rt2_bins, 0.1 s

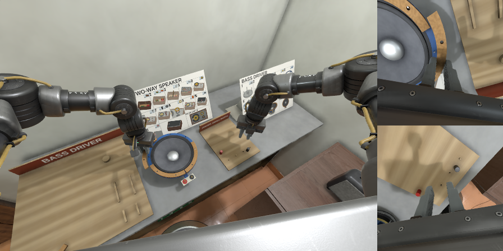R 504 -344 131, 0 0 -100, -40 -92 0, 26. L 486 130 148, -1 0 -100, 27 96 0, 16. Base. Camera 125 -12 763, 61 -9 -79, -15 -99 0

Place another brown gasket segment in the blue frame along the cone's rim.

0 128 128 128 128 128 128 194 128 126 127 127 129 126 231 128 128 128
